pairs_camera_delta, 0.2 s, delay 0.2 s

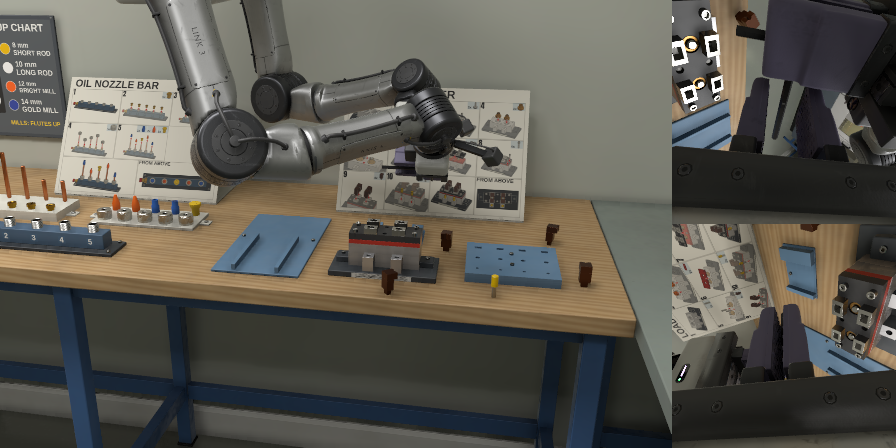R 175 -94 1301, 13 41 90, -13 91 -40, 5. L 125 -107 1307, -15 90 -40, -14 -42 -90, 26. Base. Camera 573, 0 -93 -36

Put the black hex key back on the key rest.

R: position x=+0 y=+0 z=+0 grip=-5 | L: position x=+0 y=+0 z=+0 rotation rx=+0.0 ry=+0.0 rz=-0.1 grip=-26 | base forward=+0 left=+0 turn_left=+0.0
